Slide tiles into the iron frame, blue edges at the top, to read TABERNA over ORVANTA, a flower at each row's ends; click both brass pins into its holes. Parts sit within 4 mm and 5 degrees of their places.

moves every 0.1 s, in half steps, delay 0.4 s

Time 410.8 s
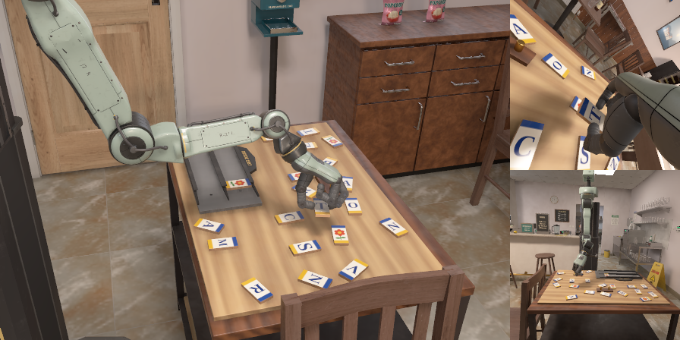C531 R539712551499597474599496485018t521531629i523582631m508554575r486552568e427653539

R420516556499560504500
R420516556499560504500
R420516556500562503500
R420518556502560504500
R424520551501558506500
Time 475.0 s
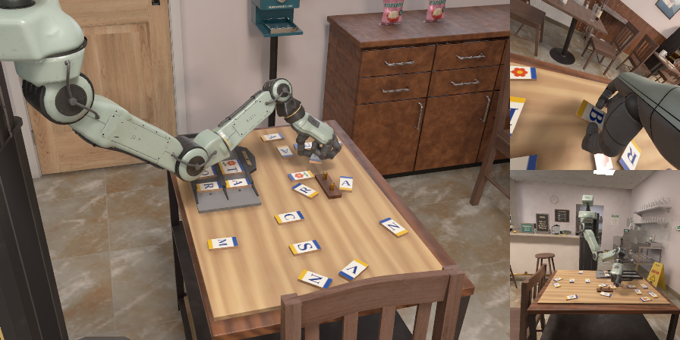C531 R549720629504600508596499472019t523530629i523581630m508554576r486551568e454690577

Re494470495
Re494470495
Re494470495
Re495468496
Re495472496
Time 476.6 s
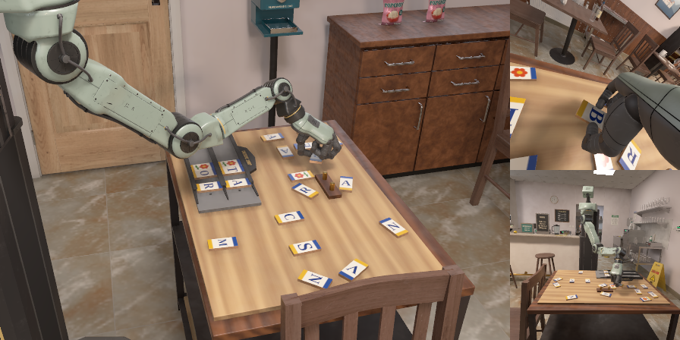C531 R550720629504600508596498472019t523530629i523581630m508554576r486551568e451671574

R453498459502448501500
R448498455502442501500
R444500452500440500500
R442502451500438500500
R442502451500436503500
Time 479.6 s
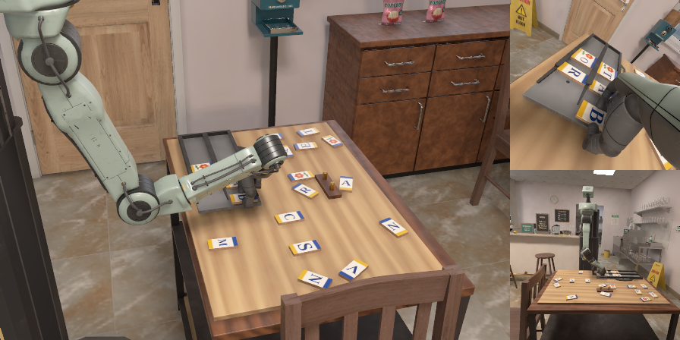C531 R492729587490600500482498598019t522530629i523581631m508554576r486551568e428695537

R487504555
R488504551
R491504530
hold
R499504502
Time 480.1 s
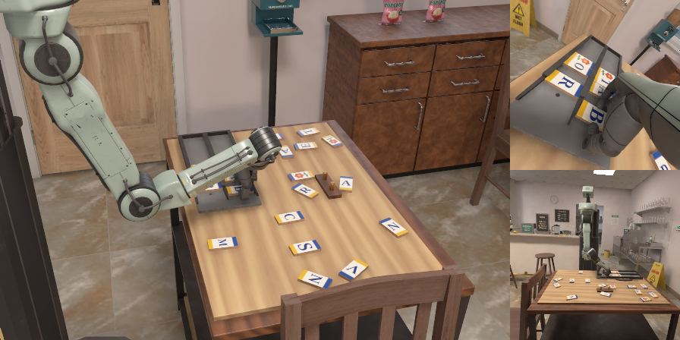C531 R490729599491600500482499598019t522530628i523581630m508554576r486551568e428694541

hold
R500500500
hold
hold
hold
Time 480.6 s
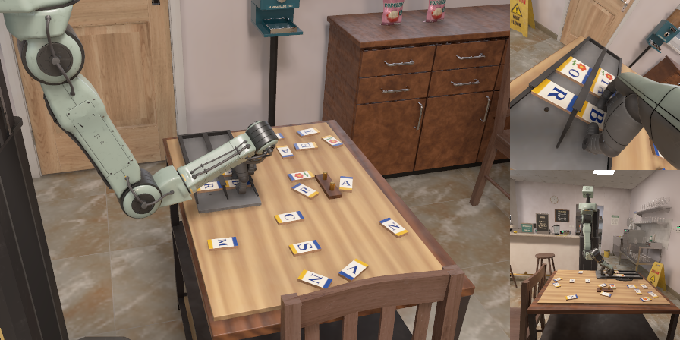C531 R488729605491600500482498598019t522530628i523581630m508554576r486551568e428694543

Rt500504498i501494498
R500502500t500502499i500497499
R500504500t500499500i500499500
Ri500501500
Rt500498500
Ri500501500
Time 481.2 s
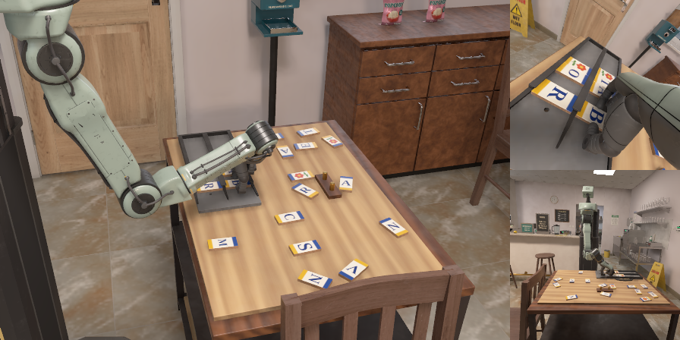C531 R488729605491600500482498598019t522530628i523582630m508554576r486551568e428694543

Rt500497500i500503500
Rt500493501i499508500m500499503r500499502
Rt498490504i498511502m500498508r500499506
Rt498490505i498510503m500498509r500497508
Ri498507503m500499508r500498508
Rt498492504i499504502m500500506r500499506
Rt498493503
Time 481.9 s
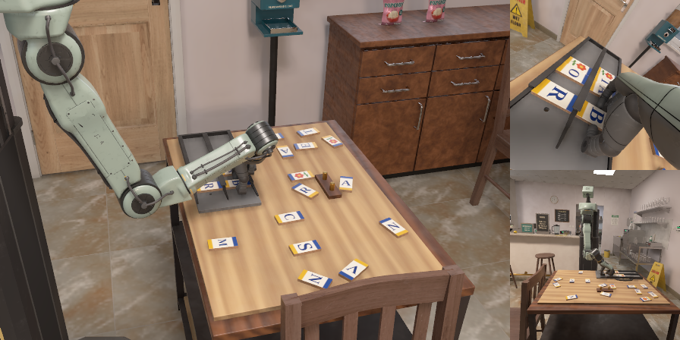C531 R488729605491600500482498598027t522525628i522589630m508553579r486550570e428694543

hold
R501508498t499493503i500501501m500500501r500500501
R501500498t500493502i500500501
R501492496i500499500
R502484497i501497499
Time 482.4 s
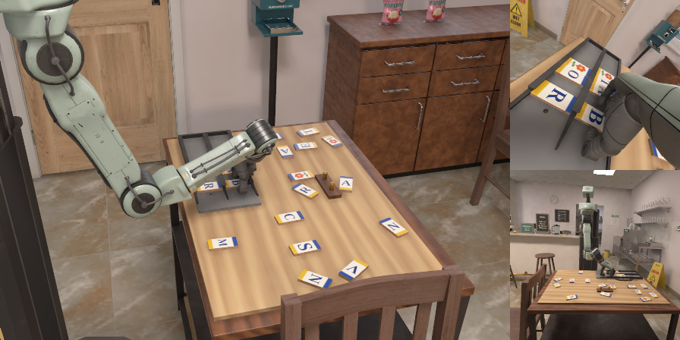C531 R488728605491600500482499598033t520521632i521594633m508552589r486549579e428694543

R502474501t501500500i501497499
R512462514501500498500t501505497
R529452531501500496500t501506497
R549450552501500491500t500505498
R565454571503500490500
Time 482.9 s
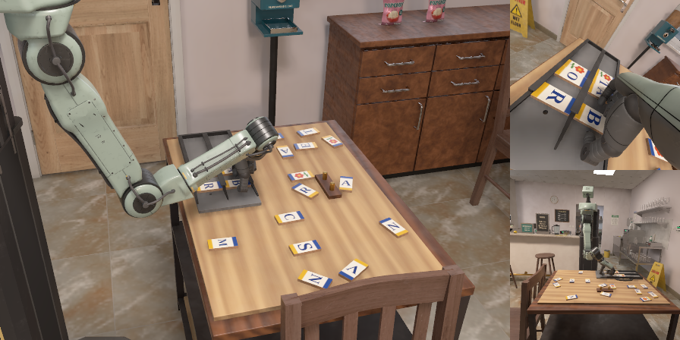C531 R488725605491600500482499598038t520515634i522592633m508552589r486549580e429694543

R572456581504500488500
R574456583505500486500
R576456582503500485500
R576456582503502485500
R575458584506502485500
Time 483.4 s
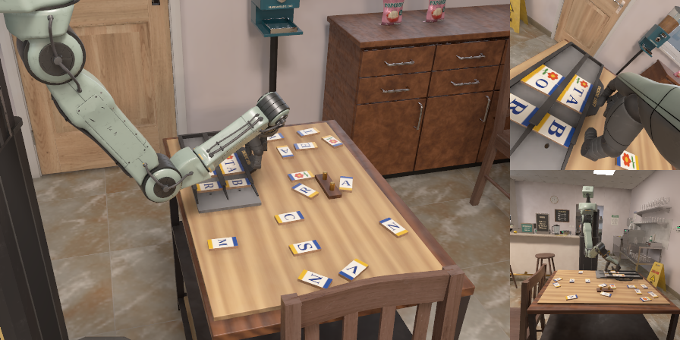C531 R501713618497600501482498598031t521521631i522592633m508552589r486549580e439688551

R575458584506500485500
R575458581504500484500
R571460579504500484500
R564464568505502486500
R554468559504502488500
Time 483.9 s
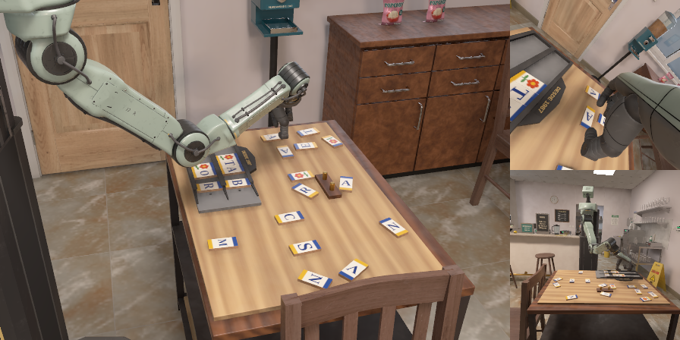C531 R524700644511599504482498598031t521522631i522592633m508552589r486549580e459667569

R549472552503500490500
R541478542504500491500
R529484531
R516492516502500497500
hold
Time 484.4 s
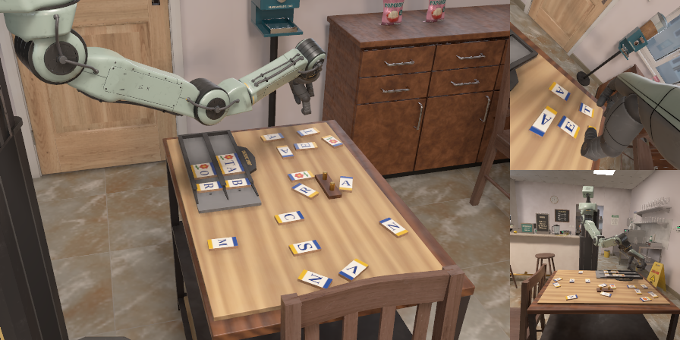C531 R542690662521598506482498598031t521522631i522592633m508552589r486549580e470644581

R500500500
hold
hold
R500506500
R500518500e498522499
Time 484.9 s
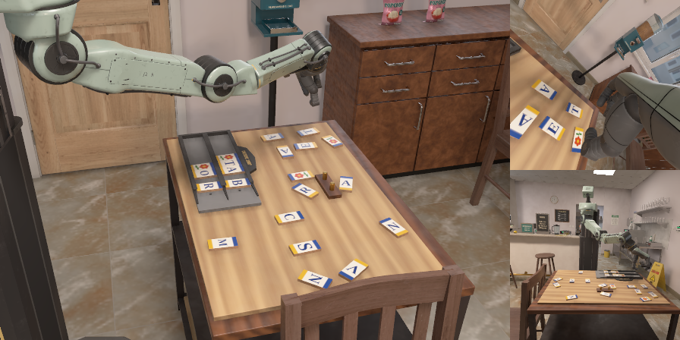C531 R546688667524597508482496598031t521522631i522592633m508552589r486549580e473636584

R500530500e498538499
R500542500e498548499
R502548501e498546499
R500558500e498548499
R500554500e498548499
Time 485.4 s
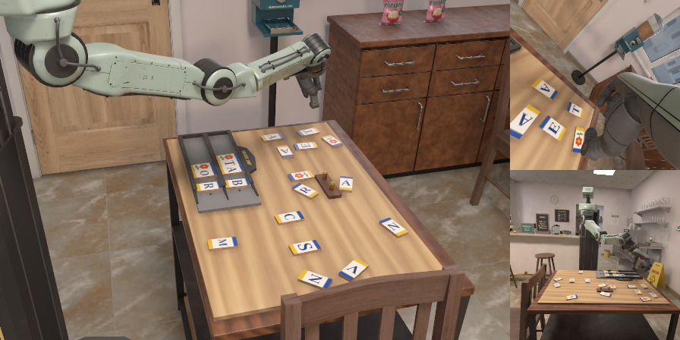C531 R546691667524597508482496598031t521522631i522592633m508552589r486549580e473638583

R501544498e498546499
R501540498e498546499
R500542500e498546499
R500544500e497546500
R500542500e499546502
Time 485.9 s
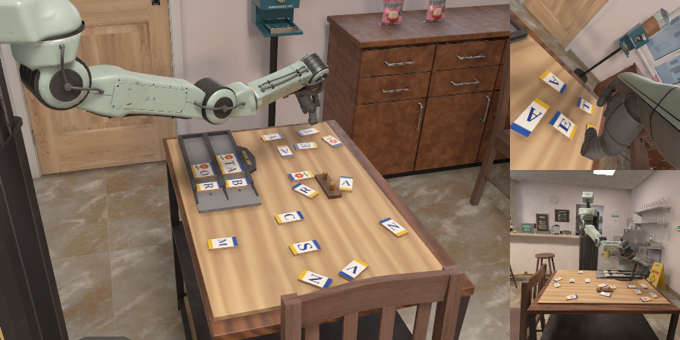C531 R546706667524597508482496598031t521522631i522592633m508552589r486549580e473653583

R500542500e500544500
R500536500e499544502
R500524500e499536502
R500510500
hold
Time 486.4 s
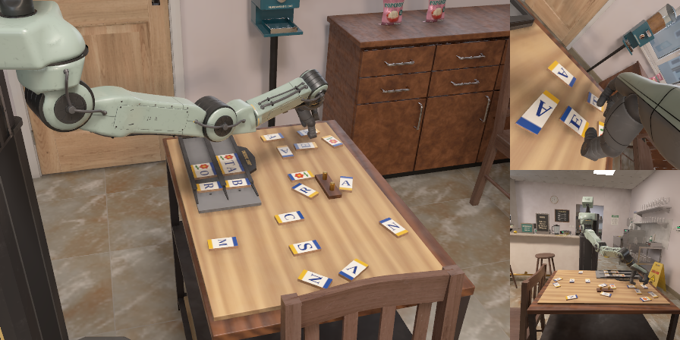C531 R546717667524597508482496598031t521522631i522592633m508552589r486549580e473664583

hold
hold
hold
R500524500500502497500
R498542499
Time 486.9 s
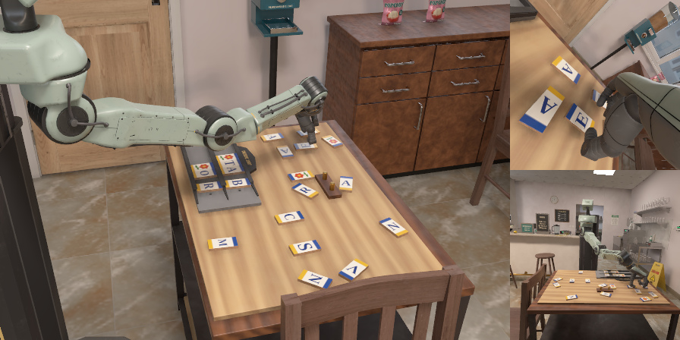C531 R546722667524597508482496598031t521522631i522592633m508552589r486549580e473670583

R498544499
R500536500501500498500
R500528500
R500520500
hold
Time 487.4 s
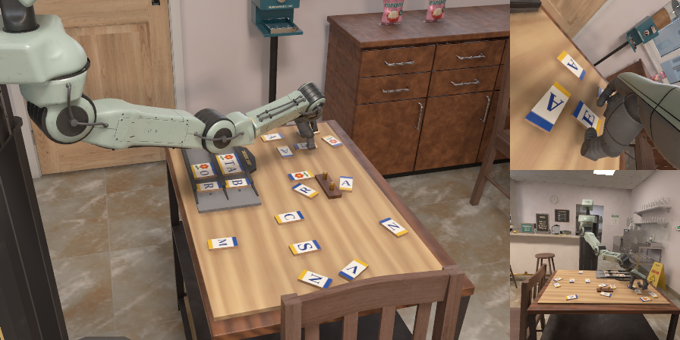C531 R546729667525597507483497598031t521522631i522592633m508552589r486549580e472672583

hold
Rt501501499i500497498
Rt501504499i500494498
hold
Rt502503500i501495500
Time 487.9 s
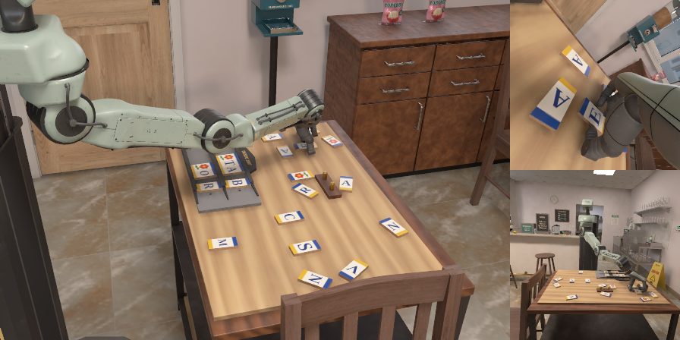C531 R546731667526596508483496598031t521522630i522592632m508552589r486549580e472672583

R498512499i501495500
Rt501503500
Rt501504501i500496501
Rt501504501i500496501
Rt501504501i500496501
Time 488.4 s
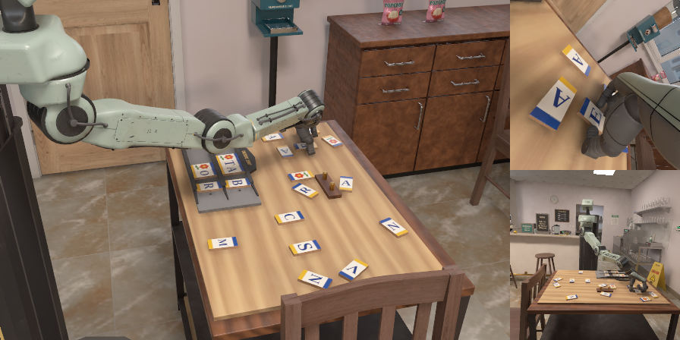C531 R546732667526596508483496598024t521526628i522585630m508552589r486549580e472673583

Rt501499500i500499500
Rt501501499i500497499m500500499r500500499
Rt501504499i501495498m500500496r500500496
R500510497t501506499i501493498
R498500499m500500496r500500496
R498490499t501506499i501493498m500500496r500500497
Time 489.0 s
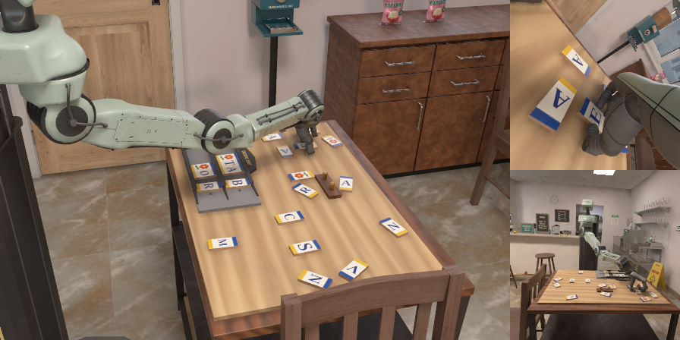C531 R546732667526596508483496598020t521528628i523582630m508552589r486549580e472673583

R500480500t501505499i501494499m500500496r500500497
R501470498t501503499i501496499m500500496r500501497
R498456496500504500500t500502499i500497499m500500496r500501497
R494450491500508500500t500502499r500501497
R491458486500516500500i501496499m500501498r500501498
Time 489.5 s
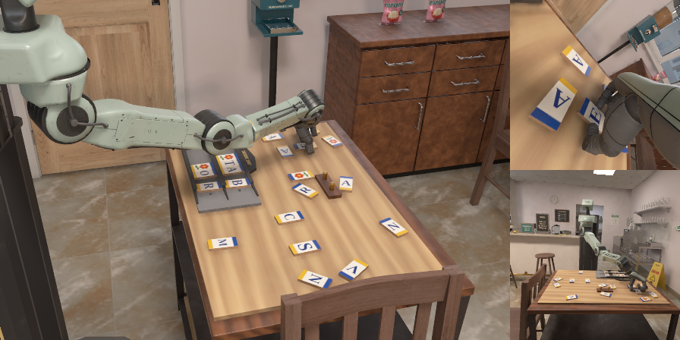C531 R546731667525596508483497598018t522530629i523581630m508552584r486549574e471673583

R485472479500524500500t500503499i501495499m500501498r500501498
R483478476500528500500t500504498i501494498m500501498r500501498
R481482469499532502500t500505498i501493498r500501498
R479484465499536502500t500506498i501492497
R478486462500540500500m500501499
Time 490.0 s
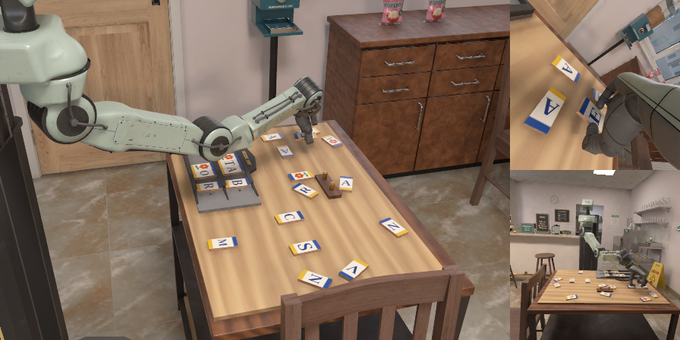C531 R544720664526596506492496600018t522530629i523582630m508553578r486550570e467682581

R475484460500544500500
R475484460497544500500
R481486469497534500500
R488492482500520500500
R496498492500510500500
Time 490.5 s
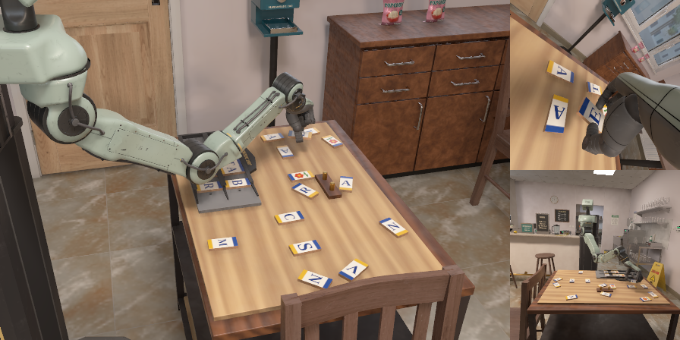C531 R539715654526596497526495596019t522530629i523581630m508554576r486551568e457697577

hold
R500498500497500500500
hold
R500500500
hold
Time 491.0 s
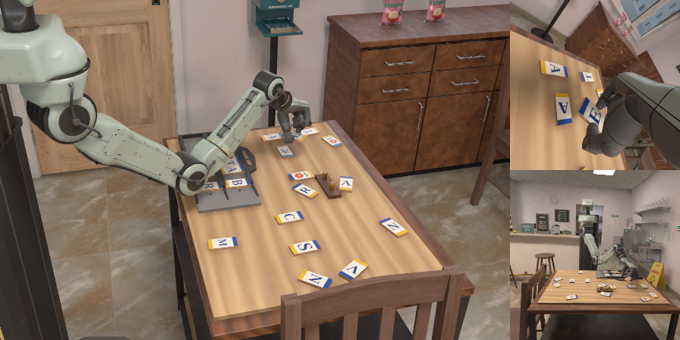C531 R535712648525596492548495588019t522530629i523581630m508554576r486551568e453701577

hold
R500500500
Re497494498
hold
Re495490496
Re494490495
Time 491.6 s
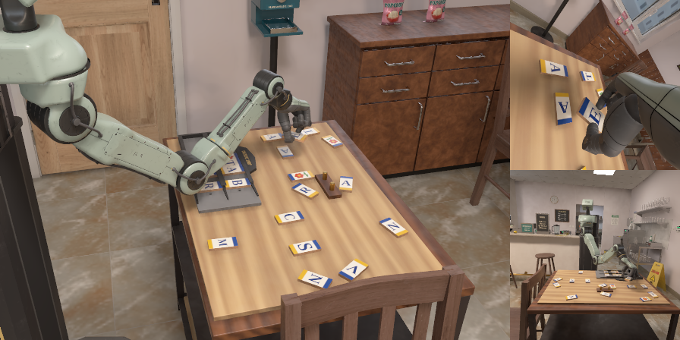C531 R535712648525596491547496588019t522530629i523581630m508554576r486551568e454701577

R500500500e494486495
Re492486494
Re492484494
Re493484493
Re493482493
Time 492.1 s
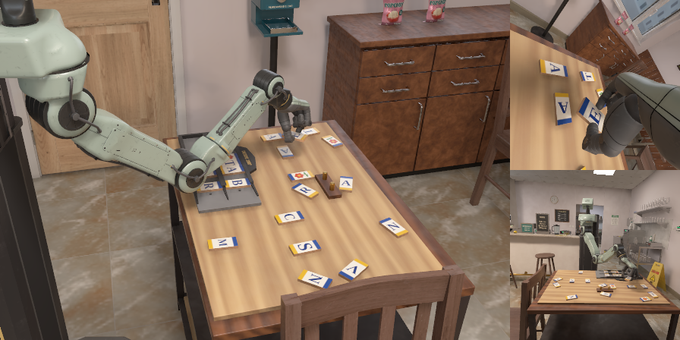C531 R535712648525596491547496588019t522530629i523581630m508554576r486551568e453698577

Re491478491
Re491476491
R500502500e491474491
Re491474491
Re491474491
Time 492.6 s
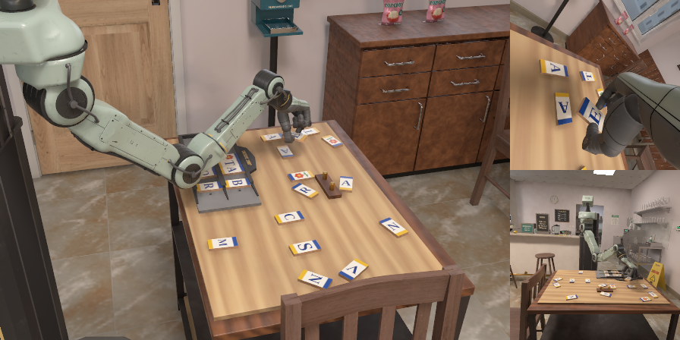C531 R535712648525596491547496588019t522530629i523581630m508554576r486551568e450692574

Re491474491
Re490472493
Re490470493
Re491468491
Re493468493
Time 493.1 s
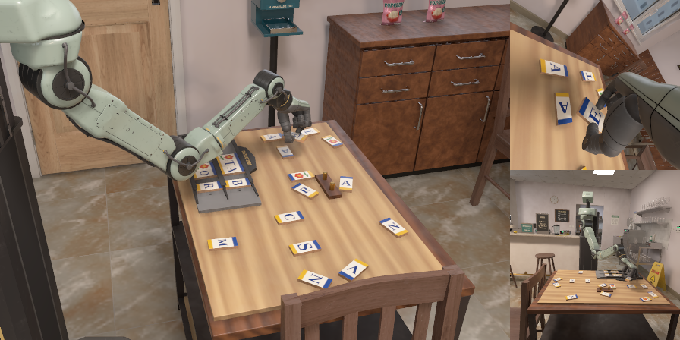C531 R535713648525596491547497588019t522530629i523581630m508554576r486551568e448685573

Re492468494
Re494468495
Re494468495
Rt499506497e494468495
Re494466495
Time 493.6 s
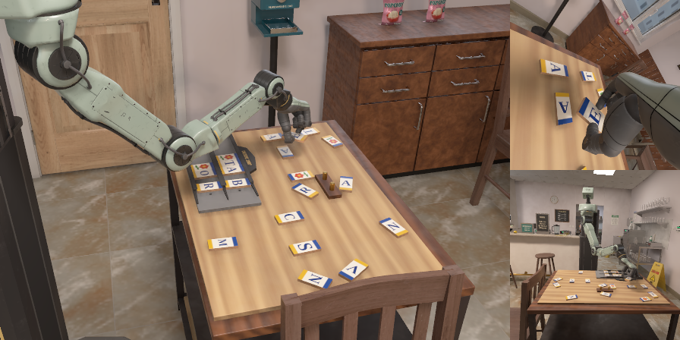C531 R535713648525596491547497588019t522530629i523581630m508554576r486551568e446678571

Re495464496
Re495464496
Re497464498
Re497464498
Re498464499
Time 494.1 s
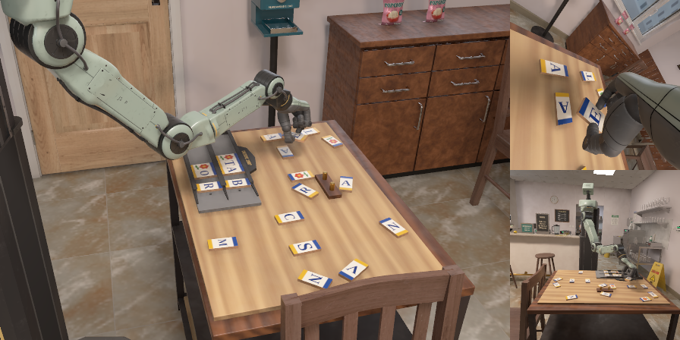C531 R535713648525596491547497588019t521530629i523581630m508554576r486551568e445668570

Re498464499
Re500462500
Re500460500
Re502460501
Re502460501
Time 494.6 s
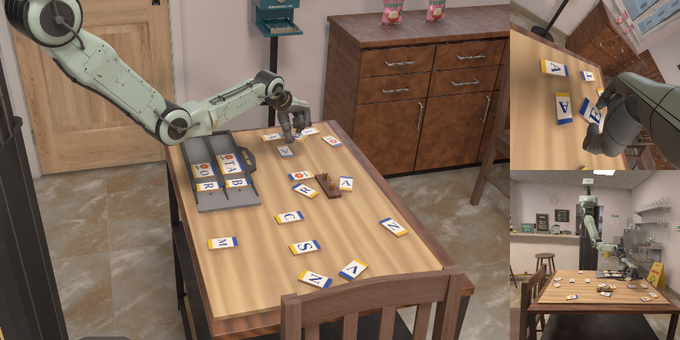C531 R535713648525596491547496588019t521530629i523581631m508554576r486551568e444656570

R498498499e503460502
Re503460502
R500498500e503468502
Re503474502
Re503478502
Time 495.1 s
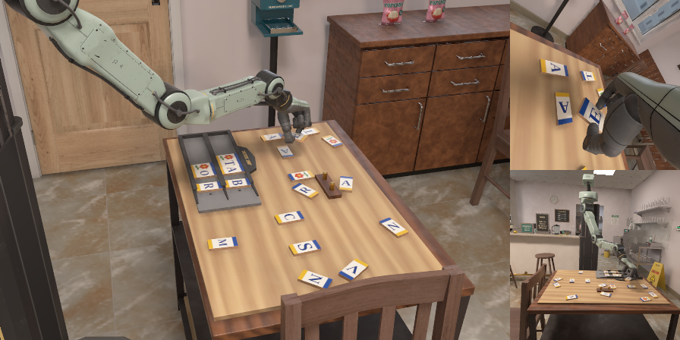C531 R535713648525596491547496588019t521530629i523581631m508554576r486551568e445644570

Re503480502
Re502484501
R500496500
Re502490501
hold
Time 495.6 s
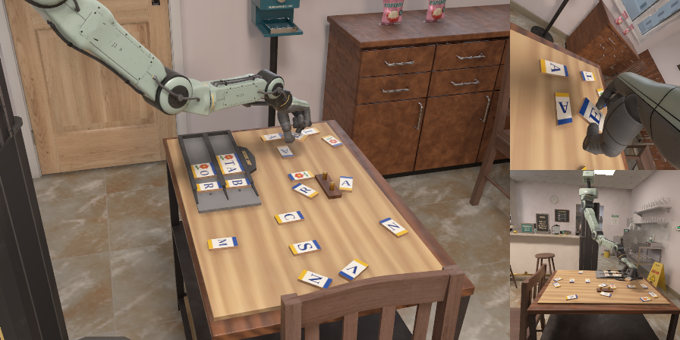C531 R535713648525596490547497588019t521530629i523581631m508554576r486551568e446637571

hold
hold
hold
R496500492500508500500
R488502482500518500500
